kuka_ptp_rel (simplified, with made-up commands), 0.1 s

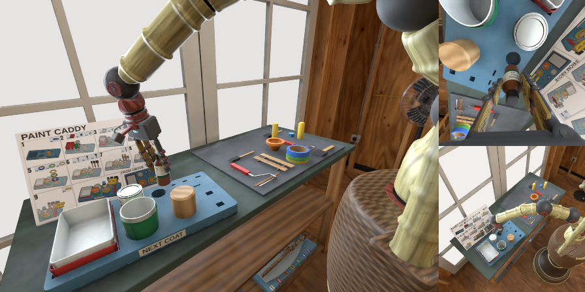R joints -58 36 24 65 -18 60 111, 464 559 981, 19 -18 -96, 69 73 0, 43. Torso joints 265. Base. Camera -153 516 1278, 89 -24 -38, -27 -96 -4

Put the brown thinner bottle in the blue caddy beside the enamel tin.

PTP_REL {A1 -0.46, A2 0.57, A3 -0.08, A4 -0.48, A5 0.06, A6 0.09, A7 0.42}
GRIP(38.0)
